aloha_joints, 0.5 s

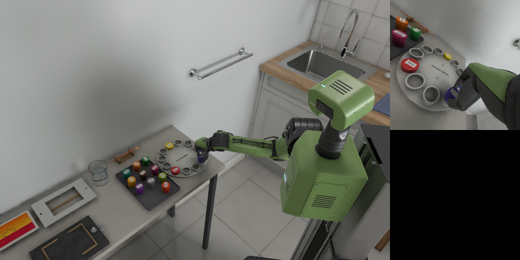R joints -5 36 121 -94 57, 421 -386 51, -1 -10 -99, 67 -74 7, 17, tips 15 25 124, 15 68 125, 6 45 63, -10 43 56. Torso joints 696. Base. Camera 376 678 1117, 6 -76 -65, -99 -11 4
[-0.083, 0.632, 2.114, -1.641, 0.998, 0.18, 0.015, 0.025, 0.124, 0.015, 0.068, 0.125, 0.006, 0.045, 0.063, -0.010, 0.043, 0.056, 0.696, 0.000, 0.000, 0.000]

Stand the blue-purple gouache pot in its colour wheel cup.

[-0.091, 0.633, 2.113, -1.626, 1.003, 0.02, 0.015, 0.037, 0.122, 0.017, 0.056, 0.122, 0.006, 0.045, 0.063, -0.010, 0.042, 0.056, 0.696, 0.000, 0.000, 0.000]
